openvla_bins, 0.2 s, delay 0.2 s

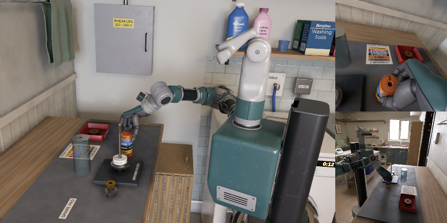R -161 99 1135, -22 97 6, -84 -22 49, 27, tips 15 16 124, 15 74 125, 7 43 72, -10 40 64, -21 39 57. Base. Camera 580, 5 -94 -34

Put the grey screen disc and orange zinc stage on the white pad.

129 110 114 128 128 128 33 128 128 128 128 128 128 128 128 127 128 128 127 129 129 127 128 128 128
